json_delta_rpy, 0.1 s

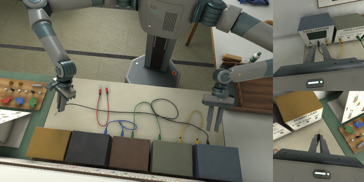R 718 -388 79, 51 -21 -83, -40 -91 -2, 13. L 597 390 112, 81 16 -57, 19 -98 0, 28. Camera 865 76 925, -39 -11 -91, -30 95 1

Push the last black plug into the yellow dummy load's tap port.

{"right": {"position": {"x": 3.2, "y": -9.5, "z": -4.5}, "rotation": {"roll": -0.3, "pitch": -1.1, "yaw": 6.4}, "grip": 0.00}}
